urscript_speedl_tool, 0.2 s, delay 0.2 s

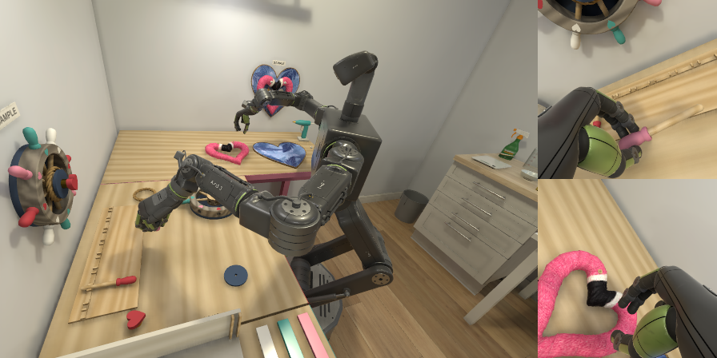R -75 461 1210, 1 100 0, -77 0 64, 28, tips 15 26 124, 23 69 125, 7 69 125, -10 41 66, -21 39 60. L -247 511 512, -9 99 14, 86 0 52, 13, tips 15 -33 124, 24 -61 126, 7 -62 125, -10 -41 57, -22 -41 51. Base. Camera 609, 8 52 85, 99 -15 0

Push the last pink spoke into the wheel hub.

speedl(in_tool([0.000, 0.000, 0.000, 0.00, 0.00, 0.00]), a=5) # right
rq_move(180) # right
set_thumb([0.000, 0.000, 0.000]) # right
set_index([0.000, 0.000, 0.000]) # right
set_middle([0.000, 0.000, 0.000]) # right
set_ring([0.000, 0.000, 0.000]) # right
set_little([0.000, 0.000, 0.000]) # right
speedl(in_tool([0.060, 0.066, 0.056, -0.22, -0.01, 1.28]), a=5) # left
rq_move(254) # left
set_thumb([0.000, 0.000, 0.000]) # left
set_index([0.000, 0.000, 0.000]) # left
set_middle([0.000, 0.000, 0.000]) # left
set_ring([0.000, 0.000, 0.000]) # left
set_little([0.000, 0.000, 0.000]) # left
set_base([0.000, 0.000, 0.00])
